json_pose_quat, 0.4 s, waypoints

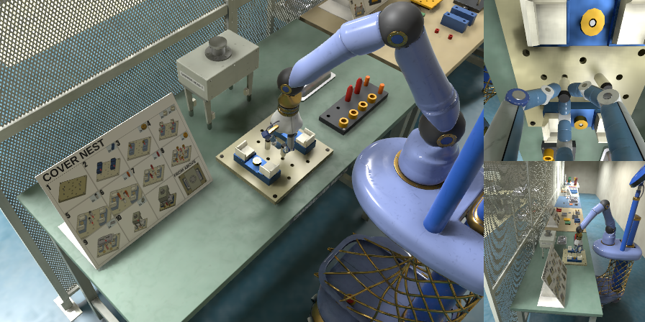R 411 191 76, 0 1 -100, 87 -50 -1, 11, tips 0 -14 146, 12 7 146, -11 7 146. Base. Camera -167 977 1146, 45 -47 -76, -72 -70 0
{"arm": {"position": [0.411, 0.191, 0.076], "rotation": [0.004, -0.866, -0.500, 0.000], "gripper": 0.011, "thumb": [0.000, -0.014, 0.146], "index": [0.012, 0.007, 0.146], "middle": [-0.011, 0.007, 0.146]}, "base": [0.000, 0.000, 0.000]}

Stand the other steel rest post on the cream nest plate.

{"arm": {"position": [0.412, 0.190, 0.065], "gripper": 0.000, "thumb": [0.000, 0.006, 0.135], "index": [-0.011, -0.008, 0.128], "middle": [0.013, -0.008, 0.128]}}
